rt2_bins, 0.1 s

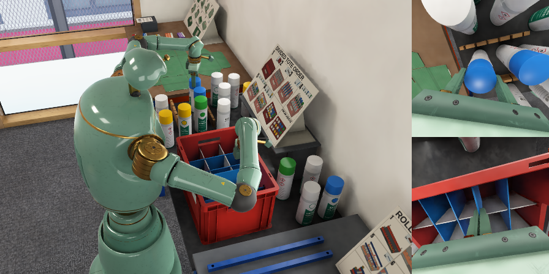R 458 -171 205, 0 0 -100, -3 -100 0, 2. L 482 544 189, 0 0 -100, -47 -88 1, 63. Base. Camera -37 -1133 1264, 25 73 -64, 95 -32 1

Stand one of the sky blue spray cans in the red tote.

0 128 128 118 128 128 128 255 128 128 128 128 128 128 132 128 128 128
